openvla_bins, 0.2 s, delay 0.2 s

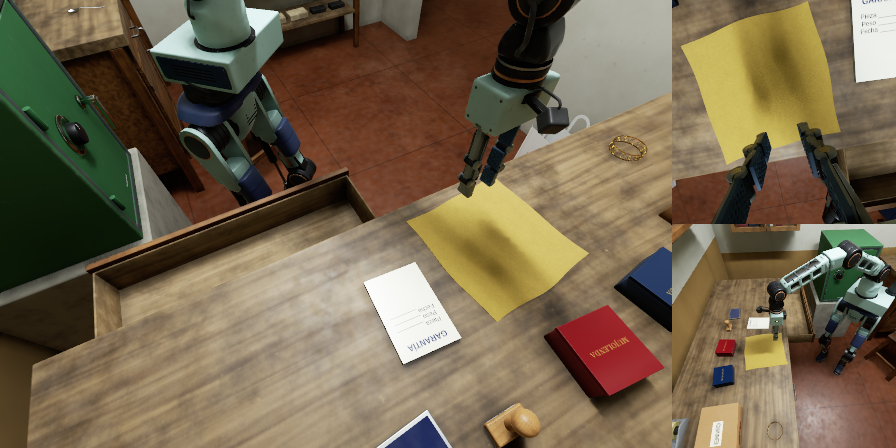R 249 -79 554, 7 62 78, -87 42 -25, 40. Camera 1418, -4 -57 -82

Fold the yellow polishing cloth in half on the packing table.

128 128 128 129 128 128 73
